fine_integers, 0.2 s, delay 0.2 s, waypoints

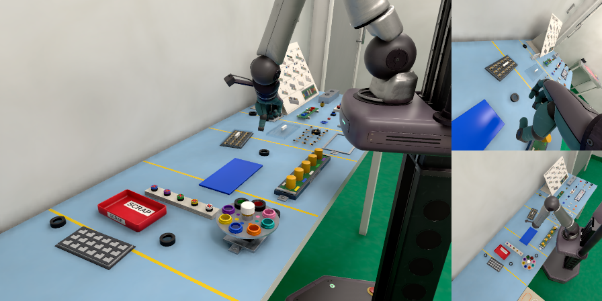R 369 -108 124, -1 -3 -100, -3 -100 3, 29, tips 16 17 107, 16 77 107, 6 43 74, -10 41 66, -22 39 59. Base. Camera 278 955 517, 18 -90 -41, -98 -19 0
36911,-10828,12375,31146,-520,-80,2858,1581,1661,10667,1603,7702,10747,610,4337,7414,-1032,4054,6588,-2173,3913,5938,0,0,0

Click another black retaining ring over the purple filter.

36742,-17305,8326,31014,-1139,0,2939,1524,1644,10697,1600,7704,10742,611,4348,7373,-1040,4065,6523,-2130,3921,5791,-38,-3,0
